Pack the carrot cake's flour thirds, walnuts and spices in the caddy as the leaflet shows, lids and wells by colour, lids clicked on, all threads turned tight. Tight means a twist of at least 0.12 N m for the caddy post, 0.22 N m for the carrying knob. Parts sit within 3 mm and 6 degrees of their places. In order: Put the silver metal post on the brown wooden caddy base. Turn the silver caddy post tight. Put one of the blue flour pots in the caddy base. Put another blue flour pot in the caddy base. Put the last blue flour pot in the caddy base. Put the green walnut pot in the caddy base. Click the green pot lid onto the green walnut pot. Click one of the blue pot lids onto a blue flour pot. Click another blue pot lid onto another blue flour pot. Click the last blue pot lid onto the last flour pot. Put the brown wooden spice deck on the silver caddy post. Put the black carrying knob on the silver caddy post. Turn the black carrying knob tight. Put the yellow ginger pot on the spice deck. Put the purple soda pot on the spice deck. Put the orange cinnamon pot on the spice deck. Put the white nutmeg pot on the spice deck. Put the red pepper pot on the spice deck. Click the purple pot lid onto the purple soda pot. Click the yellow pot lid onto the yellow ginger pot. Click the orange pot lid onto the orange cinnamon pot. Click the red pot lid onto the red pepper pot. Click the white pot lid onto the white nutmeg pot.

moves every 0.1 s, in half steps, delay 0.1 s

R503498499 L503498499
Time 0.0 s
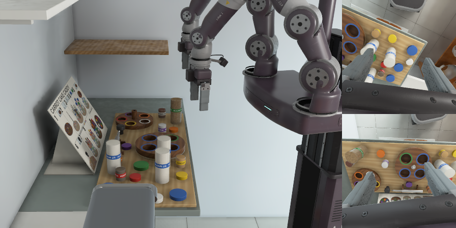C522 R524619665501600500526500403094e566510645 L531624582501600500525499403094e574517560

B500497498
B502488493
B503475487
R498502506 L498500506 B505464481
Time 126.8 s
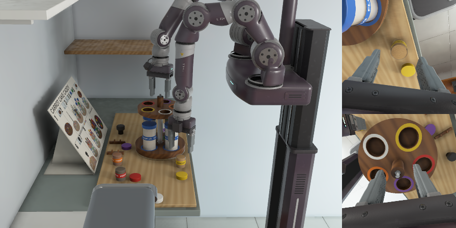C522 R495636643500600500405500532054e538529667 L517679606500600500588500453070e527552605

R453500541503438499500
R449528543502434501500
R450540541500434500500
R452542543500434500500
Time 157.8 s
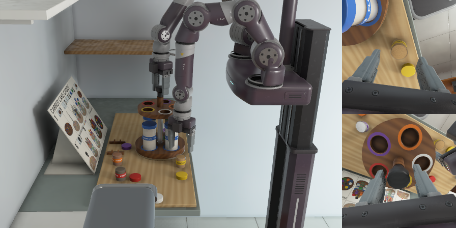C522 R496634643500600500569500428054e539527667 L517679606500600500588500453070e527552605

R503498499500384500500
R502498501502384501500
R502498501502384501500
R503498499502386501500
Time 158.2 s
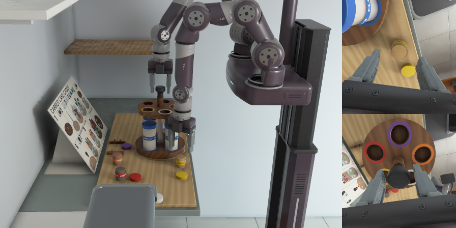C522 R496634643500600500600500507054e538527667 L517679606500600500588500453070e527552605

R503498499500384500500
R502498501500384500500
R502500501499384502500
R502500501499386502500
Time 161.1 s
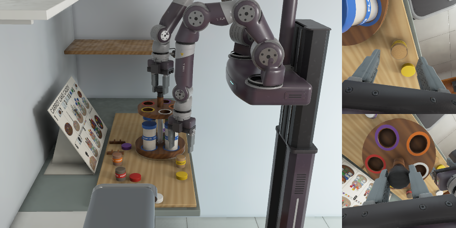C522 R495634643500600501580500440038e538527667 L517679606500600500588500453070e527552605

R503498499497616501500
R503498499498616499500
R503498499498616499500
R503498499497616501500
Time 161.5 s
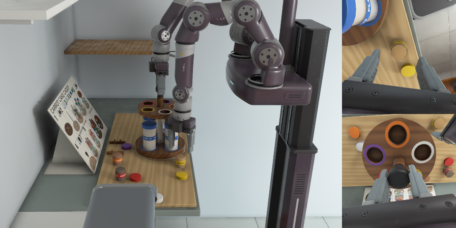C522 R495634643500600501517501401038e538527666 L517679606500600500588500453070e527552605

R503498499497616501500
R503498499497616501500
R503500499497616501500
R503500499497616501500
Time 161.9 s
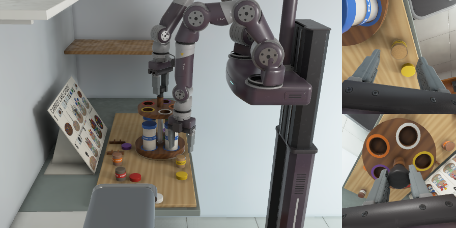C522 R496634643500600501428501431038e538527666 L517679606500600500588500453070e527552605

R503500499497616501500
R503500499497616501500
R503500499499616502500
R503500499499616502500
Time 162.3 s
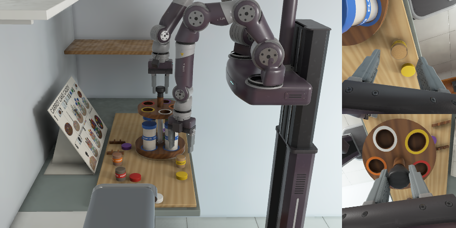C522 R496634643501600500400501500038e538527667 L517679606500600500588500453070e527552605

R503500499499608502500
R503498499500568500500
R503498499500524500500
hold
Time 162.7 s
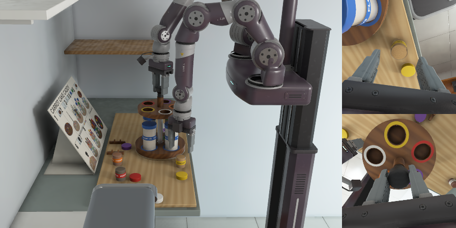C522 R496634643500600500430500572038e538527667 L517679606500600500588500453070e527552605

hold
R503498499500500500516
hold
hold
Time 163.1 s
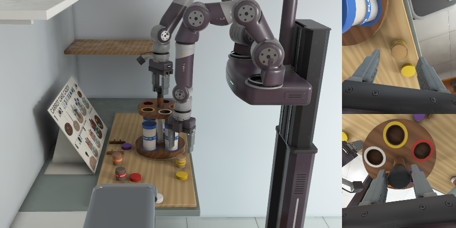C522 R496634643500600500434500575047e538527667 L517679606500600500588500453070e527552605

hold
R501500503500492500500
R501500503500452500500
R502498501500412500500
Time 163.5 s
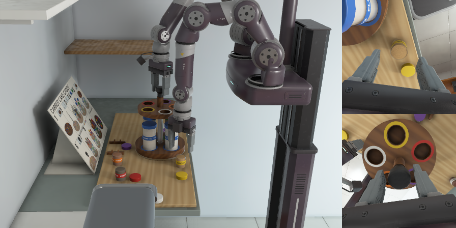C522 R495634643500600500429500570054e538527667 L517679606500600500588500453070e527552605

R503498499501392503500
R503498499501388503500
R503498502500388500500
R503498502501390498500
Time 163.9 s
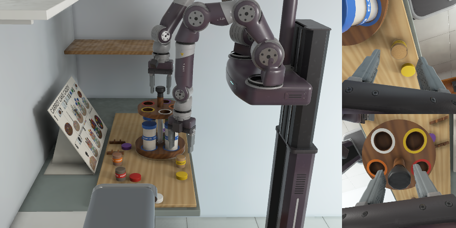C522 R496634643499600500400499498054e539527666 L517679606500600500588500453070e527552605

R502498501502390501500
R502498501502388501500
R502498501500388500500
R503498499500388500500
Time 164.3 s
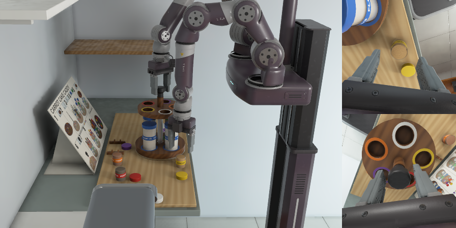C522 R496634643499600500427500432054e539527667 L517679606500600500588500453070e527552605

R502500501500390500500
R502500501502388501500
R502498501502388501500
R504498501502390501500
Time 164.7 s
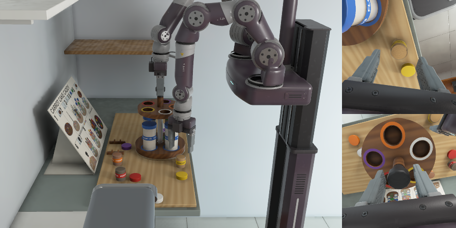C522 R495634643500600500513500401054e538527667 L517679606500600500588500453070e527552605

R504498501502390501500
R502498501500388500500
R502498501500388500500
R502498501502396501500
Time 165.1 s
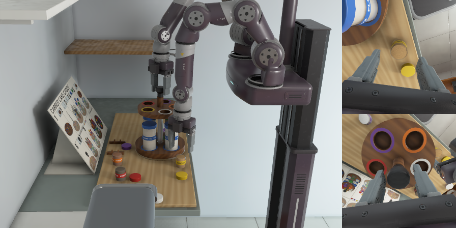C522 R496634643500600500582500443054e538527667 L517679606500600500588500453070e527552605

R502498501502436501500
R502498501500478500500
R502500501500496500500
hold
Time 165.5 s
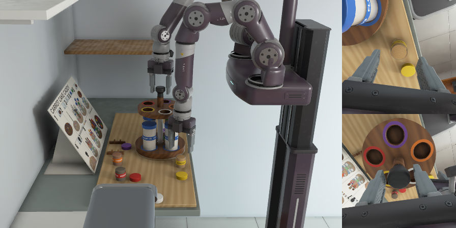C522 R496634643500600500598500479054e538527667 L517679606500600500588500453070e527552605

hold
R503498499500502500460 L502498501500500500482
R504498501500502500460
R503498502500500500460
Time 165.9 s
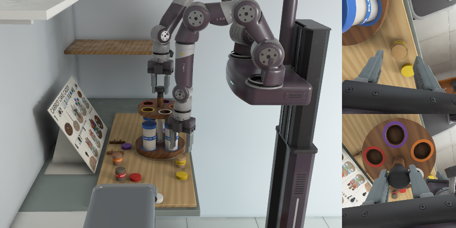C522 R495634643500600500598500478039e538527667 L517679606500600500588500453052e527552605

hold
R502498501500506500500 L503502499
R502498501500542500500 L503514499500502500500
R503498502500580500500 L503530499
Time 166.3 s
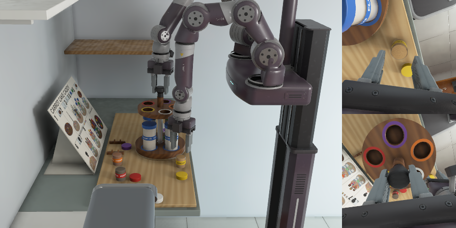C522 R495634643500600500596500473038e538527667 L517679606500600500588500453052e527552605

R503498499500598500500 L502542501
R503498499500600500500 L503548502502500501500
R503498502498600499500 L502542501
R503498502497600501500 L502532501
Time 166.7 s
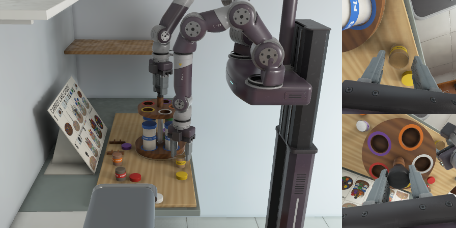C522 R495634643500600501555501416038e538527666 L517689606501600500588500452052e525561605

R504498501497600501500 L502518501
R504498501498600499500
R503498499498600499500
R503498499497600501500
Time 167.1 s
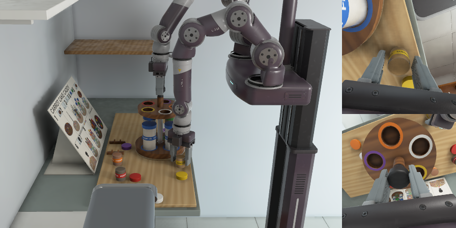C522 R495635643500600501492501400038e538527666 L517693606500600501588500452052e524566605

R503498499497602501500 L503498499
R503498499497600501500
R503498499497590501500
R503498499497580501500
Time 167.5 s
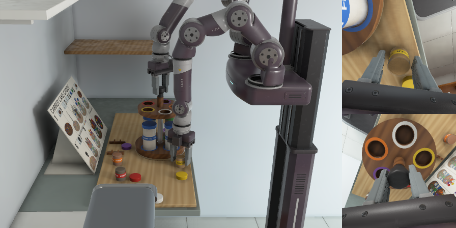C522 R495635643500600501421501439038e538527666 L517692606500600501588500452052e524566604

R503498499497576501500
R503498499499576502500
R503500499499578502500
R503500499499574502500
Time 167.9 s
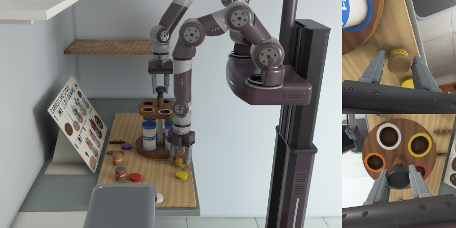C522 R496635643501600501400501490038e538527666 L517692606500600501588500452052e524566604

R503500499499554502500
R502500501500530500500
R503500502500514500500
hold
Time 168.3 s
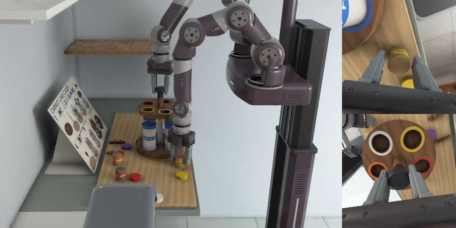C522 R495635643500600500402500521038e538527666 L517693606500600501588500452052e524566604

hold
R503498502500504500514 L502498501500500500460
L502498501500500500460
R502498501 L502498501500500500460
L502498501500500500490
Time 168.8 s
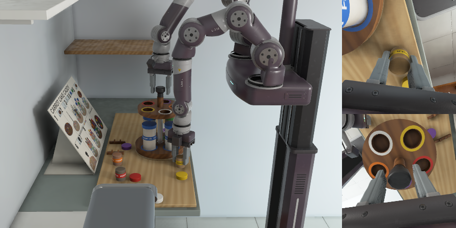C522 R496635643500600500402500522052e538527667 L517692606500600501588500452036e524566604

R502496501 L503496499499500502490
R502484501 L503484499497500501490
R503468502500502500500 L502466501497500501500
R503442509500504500500 L504438501496500499500
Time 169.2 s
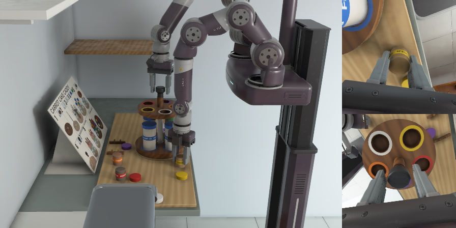C522 R495633643500600500403500523052e539527667 L517691606500600500588500452036e527565604

R504430522500506500500e515480513 L504416501e542428499
R505466549500516500500e514486514 L502402501e538414497
R506518574500524500500e502496518 L502398501e537412496
R503554582500528500500 L502396501
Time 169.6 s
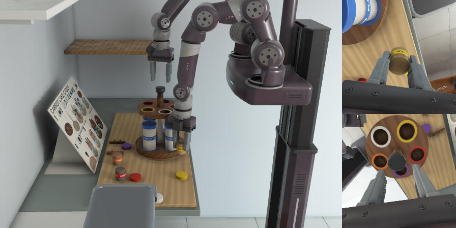C522 R496623648500600500404500529052e543521672 L517675606499600498588500452036e535550604

R501568580500528500500 L502396501
R505572578502526501500 L502396501
R506572577502524501500 L498398503
R507570575502524501500 L477416520
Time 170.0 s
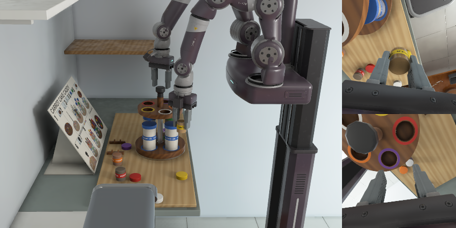C522 R496635663501600499411501546052e538525678 L517655606499600498588500452036e546532603

R506572574502524501500 L452438543
R501576563501522503500 L432460558500500500500
R501580549502518501500 L422476566
R502582533502514501500 L421482567
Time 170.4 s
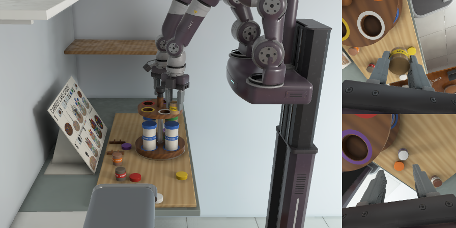C522 R497652679500600499422501563052e530534685 L508639613500600497588499452036e549526606

R502580518501510503500 L423482564
R505576503 L427482562
R503570495501502503500 L432488558
R503556492 L453502541504500501500
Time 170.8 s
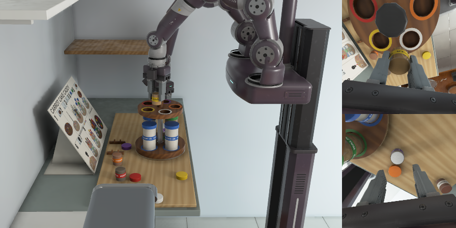C522 R497668684501600500427501568052e522547686 L493635626500600497588499452036e540531613

R501538491 L477514520507500500500
R502518494 L493512507
hold
hold
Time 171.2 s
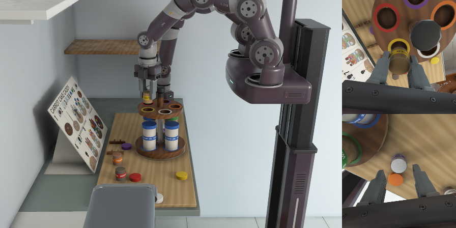C522 R497679683500600500427500569052e519555685 L483637634500600500588500453036e535535616

hold
R501500498 L503498499
R501508498 L501504498e501512498
R501522498501500498500 L501516498
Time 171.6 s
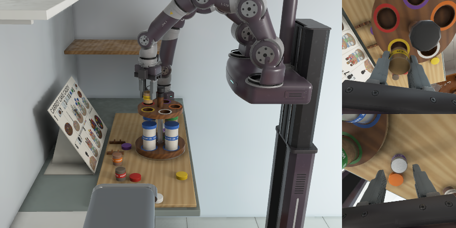C522 R497679683500600500427500569052e519555685 L484637634500600500588500453036e535535616

R503536499 L503524499
R500544500 L503526499
R503546499 L503528499
R503540499 L501524498
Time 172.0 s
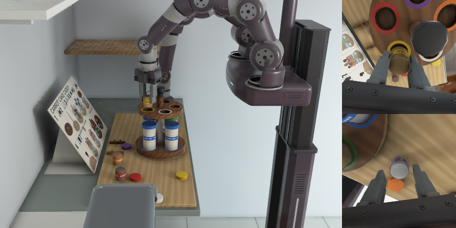C522 R497686683501600500427500569052e517562685 L484642634500600500588500453036e534539616

R503526499 L503520499
L503520499
L503514499
hold
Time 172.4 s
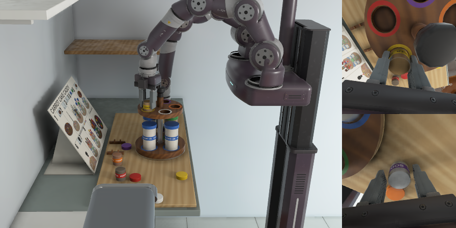C522 R497693683501600500427500569052e516568685 L484647634500600500588500453036e532542616

L503500499
hold
hold
R500500500500500500460 L503500499500500500515
R500500500500500500460
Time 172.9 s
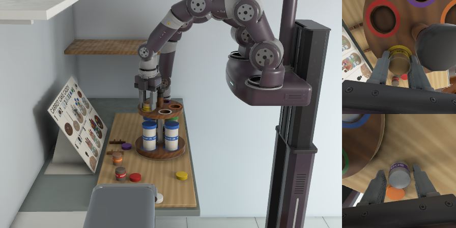C522 R497693683500600500427500569052e516568685 L484648634500600500588500452036e532543617

R503498499500500500460
R503498499500500500490
R503490499500500500490 L501490498
R503476499500500500490 L501476498
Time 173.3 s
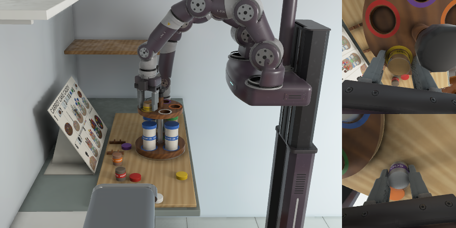C522 R497693683501600500427500569037e516568685 L484648634500600500588500452051e532543617

R503450499 L497456493502502501500
R501422498 L487436484500506500500
R501402498 L466450468500510500500
R503394499 L443492449500516500500
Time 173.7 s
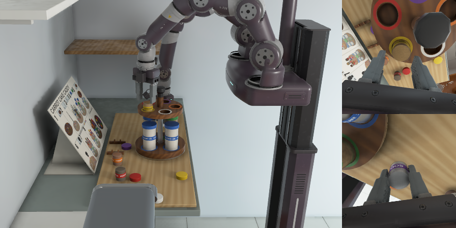C522 R497683683500600500427500569037e518559685 L482640632500600501587500451051e534538615

R501392498 L429526438498518499500
R499394497 L425538435497518501500
R501394491 L430546439499518502500
R506394480 L440554445501516503500
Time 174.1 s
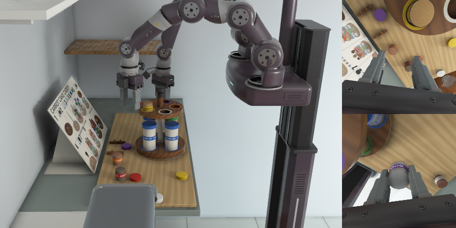C522 R497657682500600500427500569037e527539686 L466643619501600500579499439051e524546609

R508404460 L452562456499514504500
R511422433 L466570468498510503500
R514442415 L476574479499506502500
R512460407 L487576487
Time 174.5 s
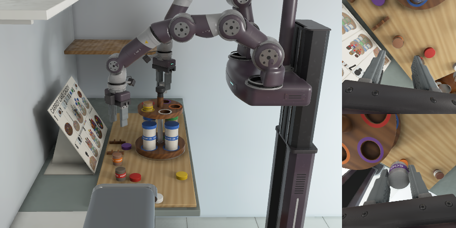C522 R498639672500600501427499569037e538526682 L456657610501600500573499432051e516562605

R510482420 L494574494501502503500
R507504450 L498574499
R504512476 L503564502
L502548504
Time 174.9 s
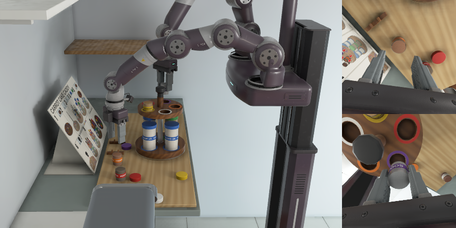C522 R500636658501600501427500569037e541525675 L455673609501600500572500431051e512576604

L503530502
L503512502499500502500
L503502499
hold
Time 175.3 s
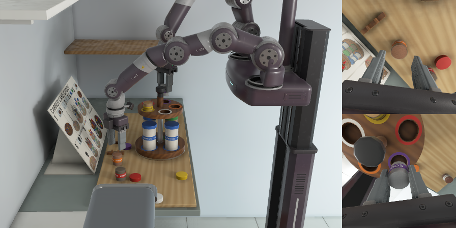C522 R500637658501600500427500569037e541525674 L455679609500600500572500431051e512582604

hold
R501510498 L502514501
R503524499 L504532501
R502528501 L503544499
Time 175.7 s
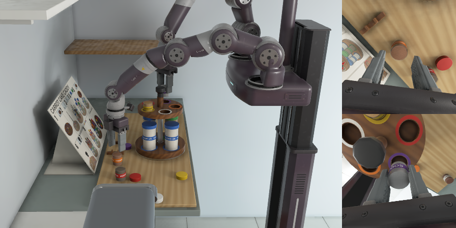C522 R500639657501600501427500569037e540526674 L455681609500600500572500431051e512583604

R500526500 L500546500
R500524500 L503544499
R503522499 L503534499
R504520501 L502518501
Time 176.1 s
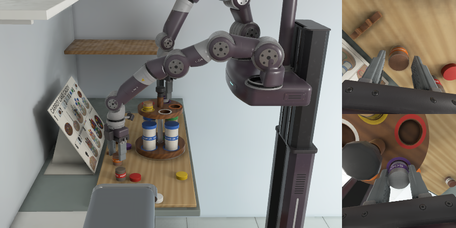C522 R499645657501600501427500569037e537530673 L455691609501600500572499431051e512593604

R504518501
R502510501
hold
hold
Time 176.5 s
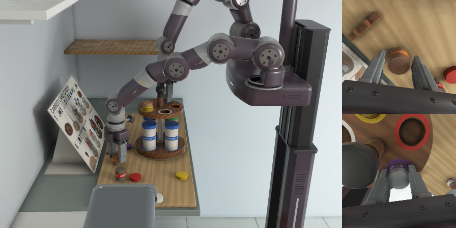C522 R500648657501600500427500569037e535532672 L455693609500600500572500431051e512596604

R502502501500500500515 L503498499500500500460
L503498499500500500460
L503498499500500500463
hold
